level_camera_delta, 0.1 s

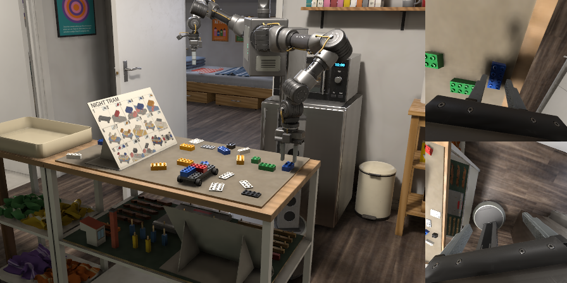R -103 286 2475, 0 100 0, -2 0 100, 110. L 311 583 1671, 0 100 0, 87 0 -49, 40. Base. Camera 637, 0 29 96, 100 0 0

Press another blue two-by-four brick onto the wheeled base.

R500500500 L500504500500499500500 B500500500
